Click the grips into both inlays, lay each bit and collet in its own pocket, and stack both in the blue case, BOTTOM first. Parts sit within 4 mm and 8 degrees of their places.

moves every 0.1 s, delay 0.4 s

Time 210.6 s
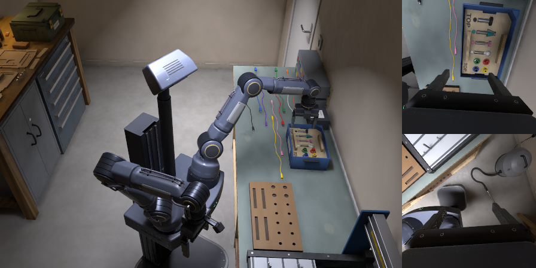C542 R495772419500600500448500415110e425721454 L627804605500600500600500491092e552729589

hold
hold
hold
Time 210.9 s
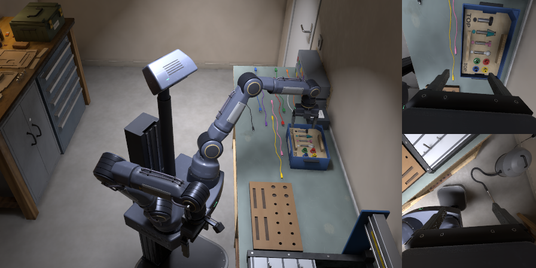C542 R495772419500600500448500415110e425721454 L627804605500600500600500491092e552729589

done
